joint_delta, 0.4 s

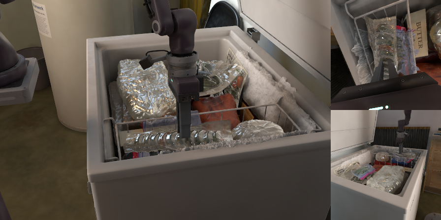R joints -19 58 -31 119 -113 -18 117, 497 -34 806, 0 -15 -99, 0 99 -15, 16. Camera 335 -671 1292, 15 82 -55, 98 -19 -2

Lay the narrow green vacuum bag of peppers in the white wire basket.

R519512534498529530474498
